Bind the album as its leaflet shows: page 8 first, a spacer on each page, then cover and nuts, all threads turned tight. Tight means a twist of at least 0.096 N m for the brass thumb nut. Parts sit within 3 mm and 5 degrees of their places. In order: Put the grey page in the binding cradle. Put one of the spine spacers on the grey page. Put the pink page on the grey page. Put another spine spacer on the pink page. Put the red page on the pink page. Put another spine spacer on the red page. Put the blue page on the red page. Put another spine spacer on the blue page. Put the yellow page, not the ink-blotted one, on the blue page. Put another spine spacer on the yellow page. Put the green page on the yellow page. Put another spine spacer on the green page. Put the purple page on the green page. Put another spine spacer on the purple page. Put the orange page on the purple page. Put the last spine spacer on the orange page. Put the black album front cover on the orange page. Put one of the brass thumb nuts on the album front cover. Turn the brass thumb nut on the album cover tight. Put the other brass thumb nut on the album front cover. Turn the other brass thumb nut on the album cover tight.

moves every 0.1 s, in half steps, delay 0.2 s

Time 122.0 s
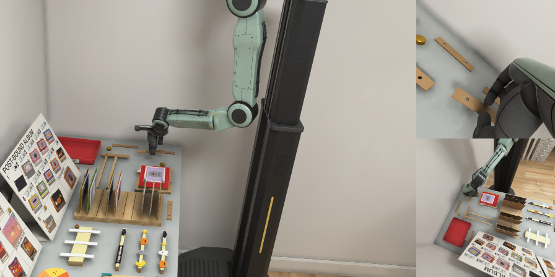C527 R468756703500600501474499597005t523538629i524572631m508553577r487550568e557670647

R440492454499440504500
R450492454499442504500
R465492458499446504500
R476492463499450504500
R486494467499454504500
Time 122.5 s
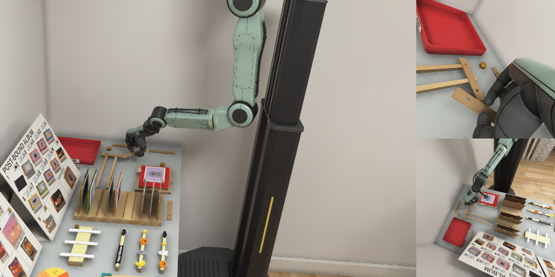C527 R452754690498600501427497568006t523538629i524572631m508554576r486551568e557670647

R493494471499458504500
R497494470499460504500
R499496471500460502500
R501496473498458501500
R503496474497458503500
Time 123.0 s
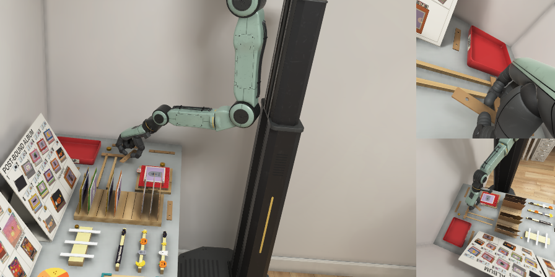C527 R449752680495600501404495528006t523538629i524572631m508554576r486551568e559670646

R503496472497458503500
R504496470498456501500
R502494469498452501500
R502494468498446501500
R503494466496442501500
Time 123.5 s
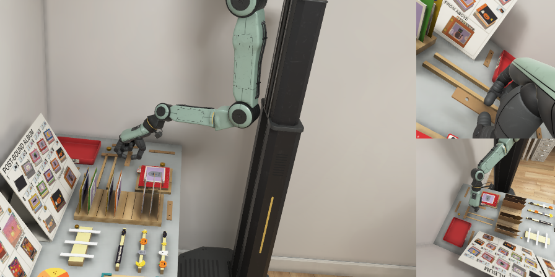C527 R450750673494600498401494491006t523538629i524572631m508554576r486551568e556670645

R503494464496442501500
R505492464496442501500
R515494465496440499500
R526494463496440499500
R538492462496442501500
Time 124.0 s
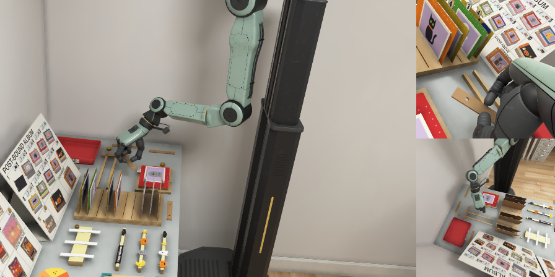C527 R451748663495600493420492440006t523538629i524572631m508554576r486551568e548671650

R553492462496442499500
R566492461496440499500
R576492461496440499500
R580496461497442497500
R575502463497448497500
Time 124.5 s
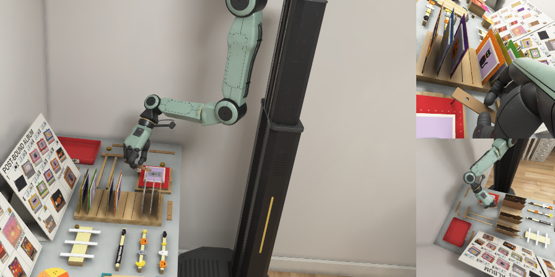C527 R466746652498599490466490407006t523538629i524572631m508554576r486551568e547671650

R552518474497466497500
R524530486499486496500
R508522492499496496500
R500508498
hold
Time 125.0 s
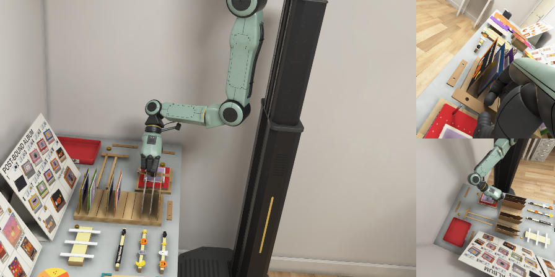C527 R480750644503599489497489401006t523538629i524572631m508554576r486551568e549671649

hold
R500504502499498504500
R499510506500496506500
R499512504
R500510502
